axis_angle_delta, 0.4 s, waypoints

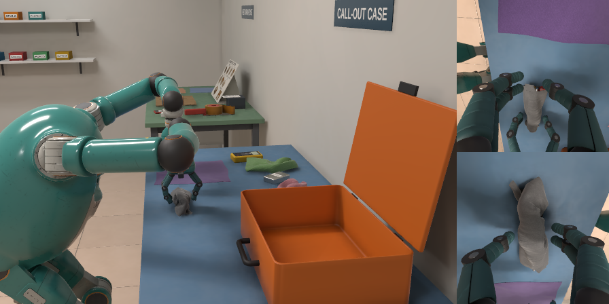R 411 -46 836, 0 13 -99, -100 0 0, 60, tips 0 -39 146, 12 38 147, -12 38 147. L 401 109 889, 1 0 -100, 100 1 1, 30, tips 0 24 145, 12 -23 147, -12 -23 147. Base. Camera 346 -1591 1419, 13 95 -27, 99 -14 -1

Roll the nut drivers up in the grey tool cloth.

right position: 0.0 -0.9 3.5; rotation: -1.00 -0.07 0.01 4.0; gripper: 6.0; thumb: 0.0 0.0 0.0; index: 0.0 0.0 0.0; middle: 0.0 0.1 0.0
left position: 0.0 0.0 0.0; gripper: 3.0; thumb: 0.0 0.0 0.0; index: 0.0 0.0 0.0; middle: 0.0 0.0 0.0
